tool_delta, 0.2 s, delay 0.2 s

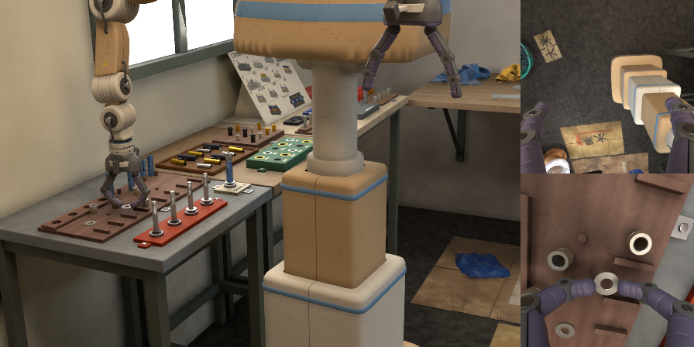R -357 627 1726, 0 100 0, 96 0 -28, 21, tips 0 -20 130, 0 18 131. L 231 226 1148, 0 100 0, -84 0 54, 126, tips 0 75 146, 0 -74 147. Base. Camera 641, -1 30 95, 100 3 0

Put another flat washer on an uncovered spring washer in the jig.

R482552452500500500485t500503499i500495498 L500500500500500500500 B500500500
